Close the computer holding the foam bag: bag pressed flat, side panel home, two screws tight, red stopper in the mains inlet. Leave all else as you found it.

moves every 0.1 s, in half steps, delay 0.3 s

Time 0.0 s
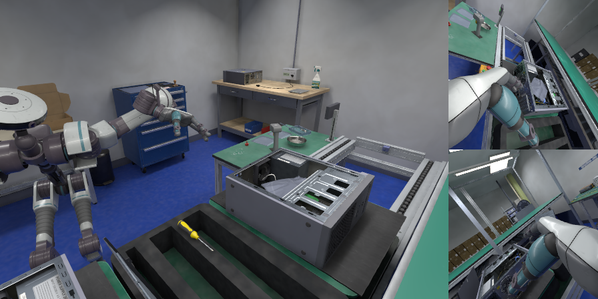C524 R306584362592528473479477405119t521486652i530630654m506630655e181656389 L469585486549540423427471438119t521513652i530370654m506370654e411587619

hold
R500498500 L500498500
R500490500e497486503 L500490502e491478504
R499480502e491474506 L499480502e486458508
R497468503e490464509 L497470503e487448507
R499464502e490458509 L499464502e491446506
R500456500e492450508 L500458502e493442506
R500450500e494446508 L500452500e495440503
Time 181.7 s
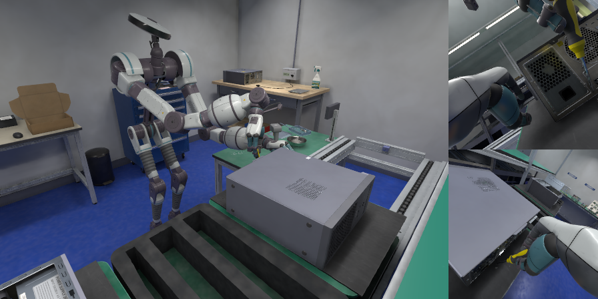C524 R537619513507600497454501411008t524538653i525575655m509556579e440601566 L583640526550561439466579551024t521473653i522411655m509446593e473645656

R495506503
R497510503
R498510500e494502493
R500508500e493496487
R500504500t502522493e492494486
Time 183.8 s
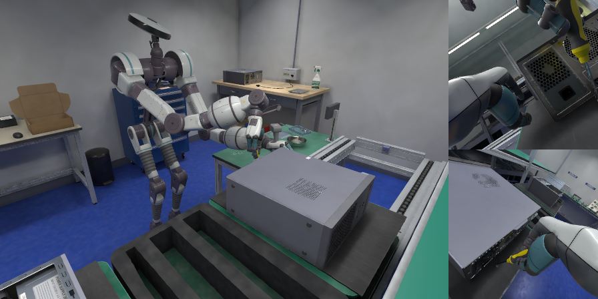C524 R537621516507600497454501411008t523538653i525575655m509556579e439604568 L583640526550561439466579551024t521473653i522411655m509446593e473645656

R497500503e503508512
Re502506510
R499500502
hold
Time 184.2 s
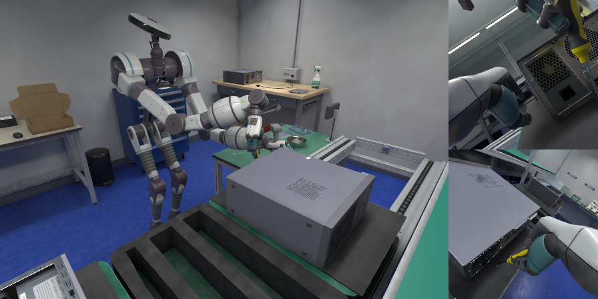C524 R536621516507600497454500411008t523538653i525575655m509556579e440605571 L583640526550561439466579551024t521473653i522411655m509446593e473645656

hold
hold
hold
hold
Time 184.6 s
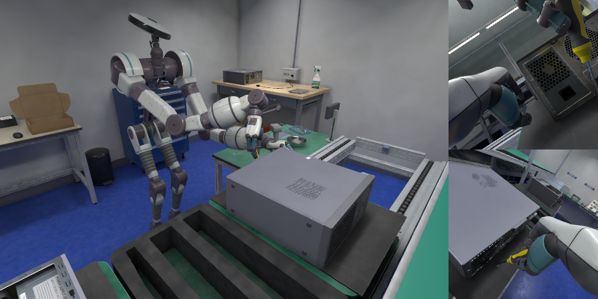C524 R536621517507600497454500411008t523538653i525575655m509556579e440606571 L583640526550561439466579551024t521473653i522411655m509446593e473645656

hold
R502500500
R504500499e500492492
R506500500e499490490
R504500501
R503500503
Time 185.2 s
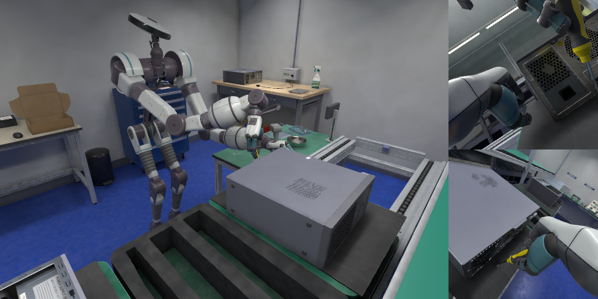C524 R536621517507600497454500411008t523538653i525575655m509556579e440605571 L583640526550561439466579551024t521473653i522411655m509446593e473645656

R501498504
R499498504
R497500503e501508512
R497500503e502510516
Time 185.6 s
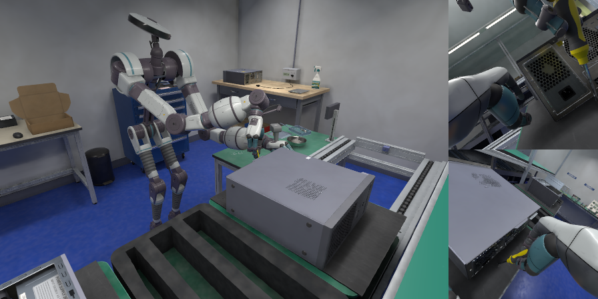C524 R537621517507600496454500411008t523538653i525575655m509556579e440604570 L583640526550561439466579551024t521473653i522411655m509446593e473645656

R497500503e503508512
R497500503e500508508
R496500501e500506508
R496500501e500506508
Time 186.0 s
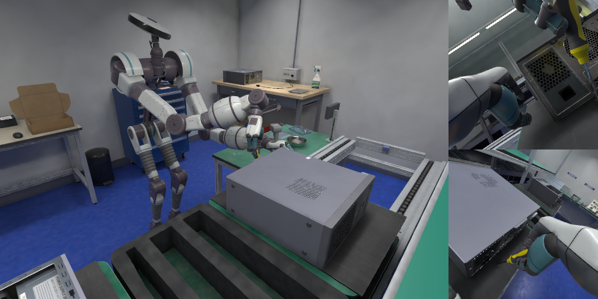C524 R537621518507600497454501411008t523538653i525575655m509556579e441606573 L583640526550561439466579551024t521473653i522411655m509446593e473645656

R496498501e500506506
R496500501e500506506
R496500501e500506506
R496500501e500504506
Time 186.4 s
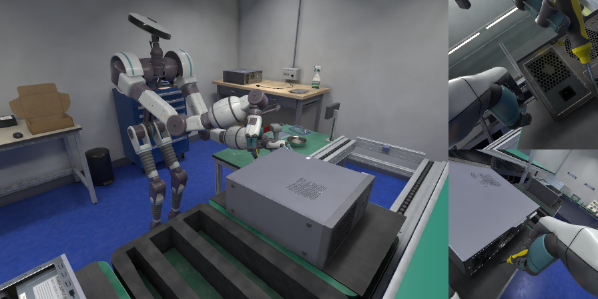C524 R536621518507600497454500411008t523538653i525575655m509556579e441607574 L583640526550561439466579551024t521473653i522411655m509446593e473645656

R496502501e499506504
R496498499e499504504
R496500499e499504504
R498498499
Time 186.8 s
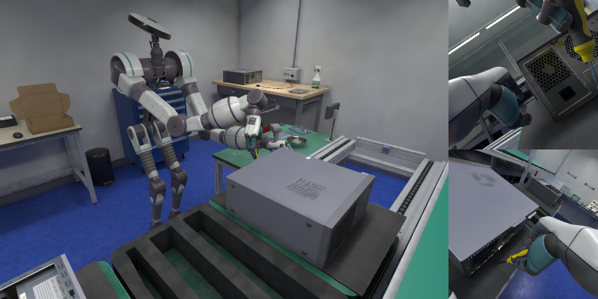C524 R535622518507600497454500411008t523538653i525575655m509556579e441608575 L583640526550561439466579551024t521473653i522411655m509446593e473645656

R498500499
R495500497
hold
hold
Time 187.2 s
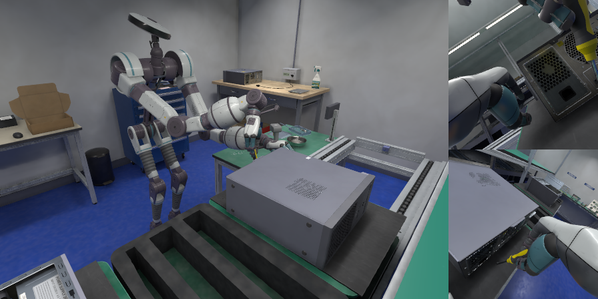C524 R534621518507600497454500411008t523538653i525575655m509556579e440609576 L583640526550561439466579551024t521473653i522411655m509446593e473645656

R500498500
hold
hold
hold
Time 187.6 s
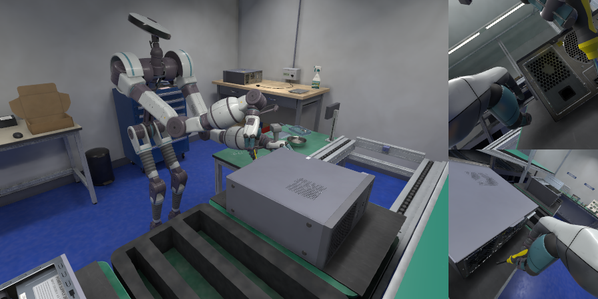C524 R534622518507600497454500411008t523538653i525575655m509556579e440609576 L583640526550561439466579551024t521473653i522411655m509446593e473645656

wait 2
R501490504e508500516
R502480510e516500531
R498474517500506494500e521508548
R486478518499514490500e519518559
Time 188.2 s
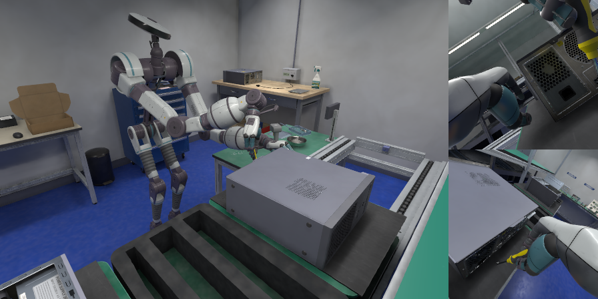C524 R534621518507600497454500411008t523538653i525575655m509556579e441609577 L583640526550561439466579551024t521473653i522411655m509446593e473645656

R478490520500522485500e512524563
R476500519499528482500e507526560
R476508521501530479500e502528557
R476510521501530479500e499528554
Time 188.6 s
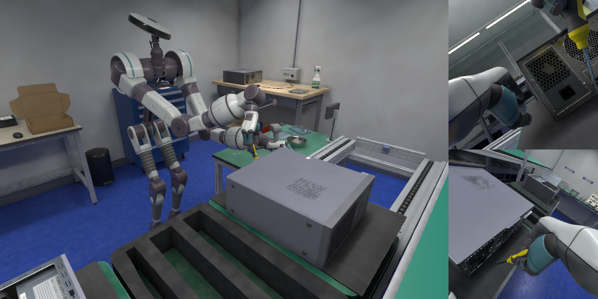C524 R532616521515599496447505415008t523538653i525575655m509556579e444612588 L583640526550561439466579551024t521473653i522411655m509446593e473645656

R476508521499530480500e498524550
R474508521499532480500e496522549
R475508523501530479500
R476508521501530479500
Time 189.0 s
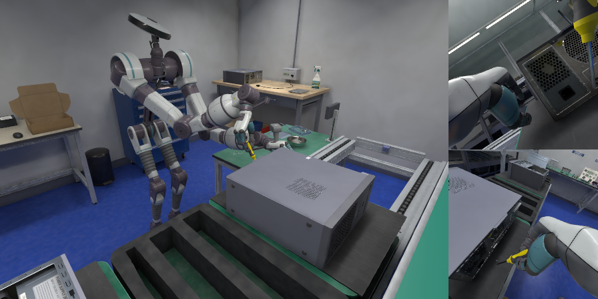C524 R528618525529595492432515428008t523538653i525575655m509556579e444618599 L583640526550561439466579551024t521473653i522411655m509446593e473645656

R479510522501530479500
R480510520499528482500e487524528
R487506512499516488500e488516509
R494504501
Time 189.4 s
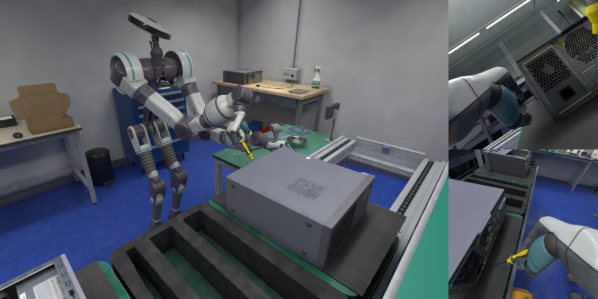C524 R523619529542590485421527445008t523538653i525575655m509556579e443623609 L583640526550561439466579551024t521473653i522411655m509446593e473645656

hold
hold
Rt502522493
hold
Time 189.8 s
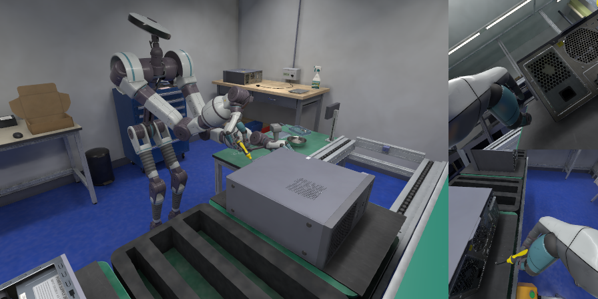C524 R522620531545587481419532450008t523538653i525575655m509556579e441625611 L583640526550561439466579551024t521473653i522411655m509446593e473645656

R498498500498498500500
R492498502483482506500e460536465
R486500503468462510500e415564421
R483506504460452514500e389570390
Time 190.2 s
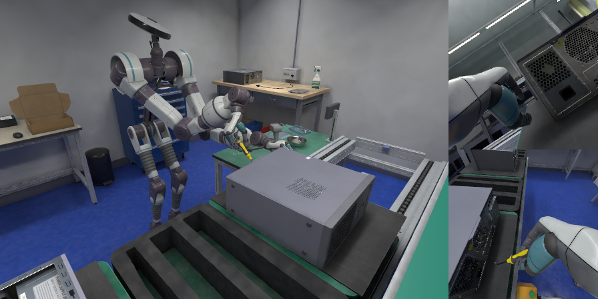C524 R522620531545587481419531450007t522538653i525575655m509556579e441625611 L583640526550561439466579551024t521473653i522411655m509446593e473645656

R483502504458450515500e383550375
R483504506458450515500e385536381
R484506508458450515500e391528406
R482506511451444517500e382528419
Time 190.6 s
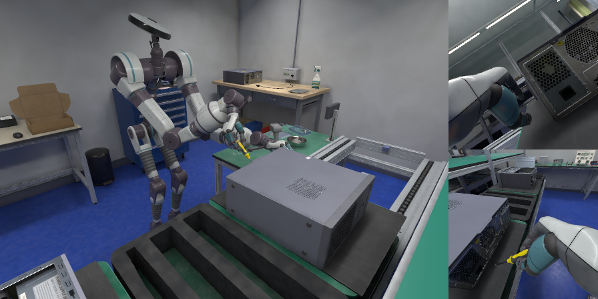C524 R519620531544585471437506423007t522538653i525575655m509556579e421638590 L583640526550561439466579551024t521473653i522411655m509446593e473645656

R480508509439438520500e362520412
R477510508431434522500e349506403
R477510508429434522500e347486397
R478512510428436525500e353468395
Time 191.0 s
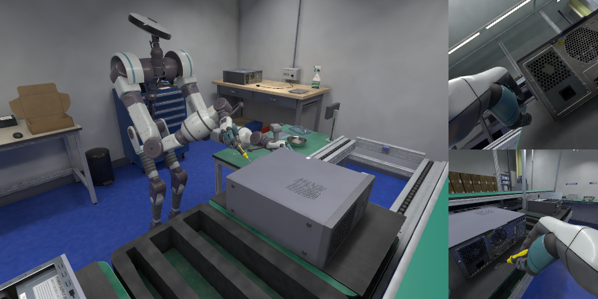C524 R515621533546578458472467410007t522538653i525575655m509556579e396642571 L583640526550561439466579551024t521473653i522411655m509446593e473645656

R482512509426438525500e362448397
R483514506426440525500e374434402
R483514504426442525500e386422410
R483516504425444528500e401416420
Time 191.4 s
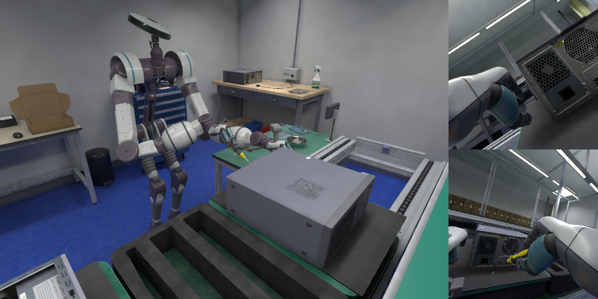C524 R511622534555561443519424438007t522538653i525575655m509556579e368637550 L583640526550561439466579551024t521473653i522411655m509446593e473645656

R486512502425446528500e417410426
R488514501428450527500e436404430
R489514499432454526500e452412440
R491510498433456528500e461420452
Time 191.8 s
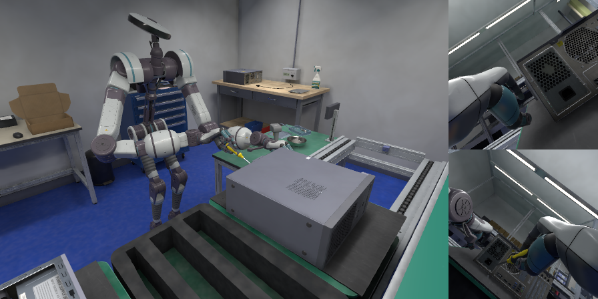C524 R509624535568540439549413498007t522538653i525575655m509556579e348620533 L583640526550561439466579551024t521473653i522411655m509446593e473645656

R493512498429456531500e469422459
R493510498426456534500e479420460
R493512496424456534500e488420462
R495510495430462533500e501418463
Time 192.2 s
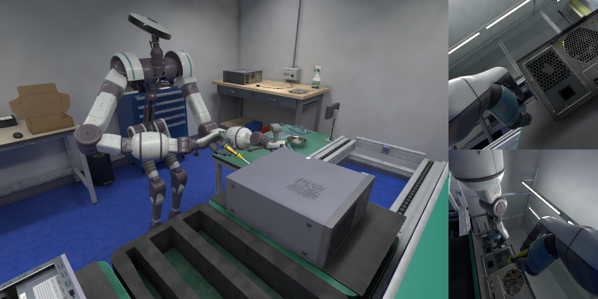C524 R507626536580525445556438554007t522538653i525575655m509556579e340604523 L583640526550561439466579551024t521473653i522411655m509446593e473645656

R498506492445472529500e514418465
R501502498458478523500e523414467
R501502498464480520500
R501502498466482519500
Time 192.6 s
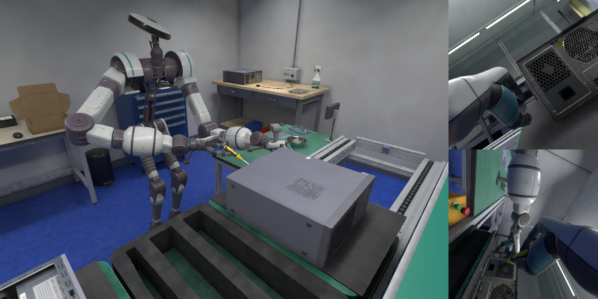C524 R507628536588518457546485588007t522538653i525575655m509556579e340588516 L583640526550561439466579551024t521473653i522411655m509446593e473645656

R501502498464482520500
R501502498464482520500
R501500498464482520500
R502502500464484522500
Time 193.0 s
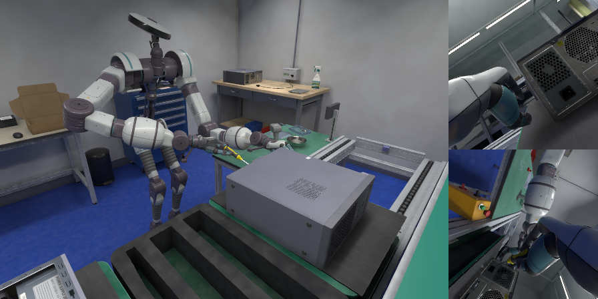C524 R507629536591519464533515593007t522538653i525575655m509556579e347568510 L583640526550561439466579551024t521473653i522411655m509446593e473645656

R504500499460482523500
R504502501457480524500
R506500500455480526500
R504504501452480529500
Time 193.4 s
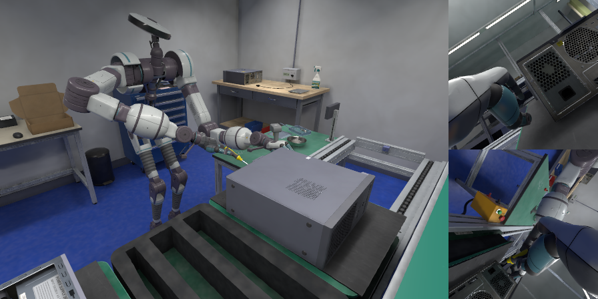C524 R507630536593523470518543588007t522538653i525575655m509556579e358545508 L583640526550561439466579551024t521473653i522411655m509446593e473645656

R508500500443476533500
R509502502436474539500e641354575
R513500501434474542500e622396572
R511506503435472544500e595446554
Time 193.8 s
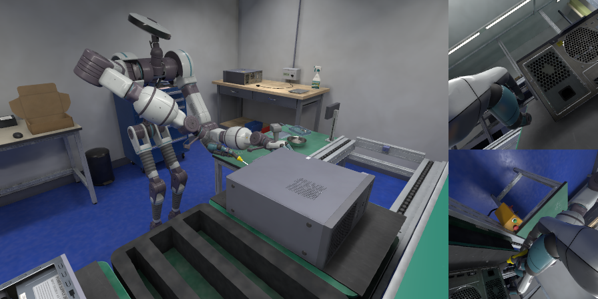C524 R507631536592530476493573568007t522538653i525575655m509556579e379518514 L583640526550561439466579551024t521473653i522411655m509446593e473645656

R512508505433470546500e583484541
R514506505431472547500e581508533
R512504505451482533500e557516522
R508500508479492514500t504522493
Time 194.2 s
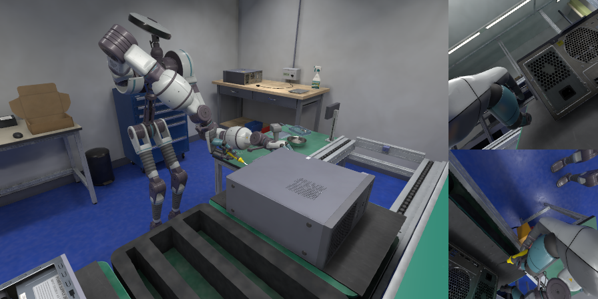C524 R509633535585548477455588515007t522538653i525575655m509556579e399504525 L583640526550561439466579551024t521473653i522411655m509446593e473645656

R501500506495500503500
hold
hold
hold
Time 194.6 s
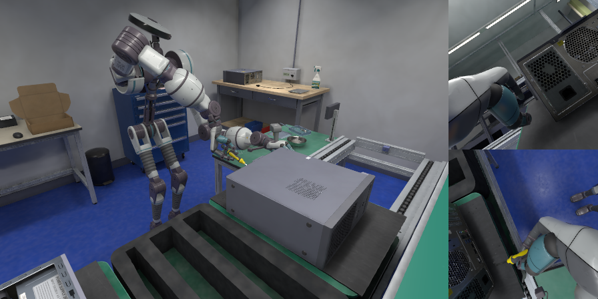C524 R510634536581552474445584498007t522538653i525575655m509556579e406506528 L583640526550561439466579551024t521473653i522411655m509446593e473645656

hold
hold
R504506501e499512494
R506512500500502500500e499526490
